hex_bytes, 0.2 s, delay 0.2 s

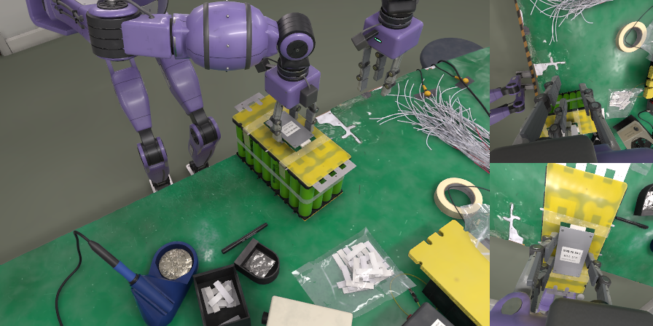R 68 771 704, -1 100 0, -79 -1 -62, 61. L 274 706 771, 0 100 0, 62 0 -79, 34. Camera 954, -4 79 61, 100 5 0

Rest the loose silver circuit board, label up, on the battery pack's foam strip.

7FF7FF81A8008008008E87FF800800800800800BCA
